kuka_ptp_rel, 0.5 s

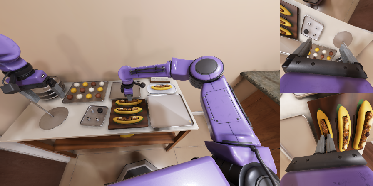R joints 114 14 58 82 -38 -84 -1, 536 -39 86, 0 -1 -100, -99 15 0, 9. L joints 168 16 0 98 7 -84 27, 480 321 265, 0 0 -100, 0 100 0, 94. Torso joints 677. Base. Camera 127 -16 591, 65 -15 -74, -22 -98 0

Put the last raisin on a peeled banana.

R: PTP_REL {A1 -0.07, A2 -0.33, A3 -0.05, A4 -0.17, A5 0.02, A6 0.35, A7 0.22}
R: GRIP(9.0)
L: PTP_REL {A1 -0.01, A2 0.09, A3 -0.06, A4 -0.01, A5 -0.05, A6 0.02, A7 -0.08}
